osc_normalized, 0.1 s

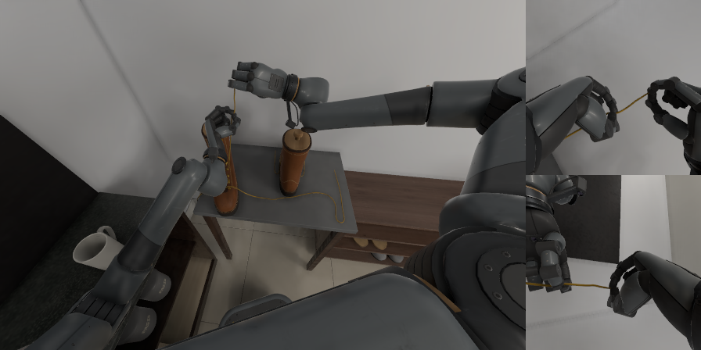R 614 -74 438, 72 69 -7, -55 63 54, 0, tips 17 39 108, 24 51 109, 6 45 66, -13 42 58. L 615 -68 347, 50 -84 20, -81 -54 -23, 0, tips 17 -40 108, 24 -51 109, 6 -44 69, -13 -40 61. Base. Camera 125 -21 630, 62 -17 -76, -27 -96 0

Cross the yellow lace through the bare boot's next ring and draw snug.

[0.000, 0.000, 0.000, 0.000, 0.000, 0.000, 1.00, 0.000, 0.000, 0.000, 0.000, 0.000, 0.000, 0.000, 0.000, 0.000, 0.000, 0.000, 0.000, 0.000, 0.000, 0.000, 0.000, 0.000, 0.000, 1.00, 0.000, 0.000, 0.000, 0.000, 0.000, 0.000, 0.000, 0.000, -0.011, 0.000, 0.000, 0.000, 0.000, 0.000, 0.000]
